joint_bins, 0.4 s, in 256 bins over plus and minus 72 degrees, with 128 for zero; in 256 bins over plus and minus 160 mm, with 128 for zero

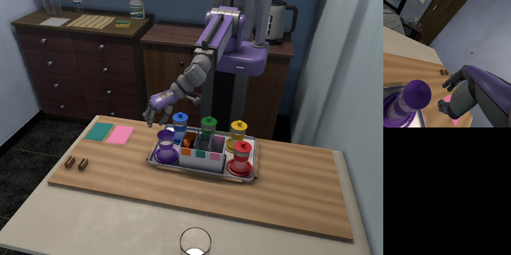R joints 1 84 14 -48 -56 62, 648 -125 989, 11 -25 -96, 66 -70 26, 29, tips 15 26 122, 24 70 123, 6 70 123, -9 32 78, -18 32 70. Torso joints 704. Base. Camera 1499 256 1662, -77 -22 -60, -29 96 2

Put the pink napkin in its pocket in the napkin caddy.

148 126 127 168 151 69 81 128 128 128 128 128 128 128 128 128 128 128 128 128 128 128 128 128 128 128
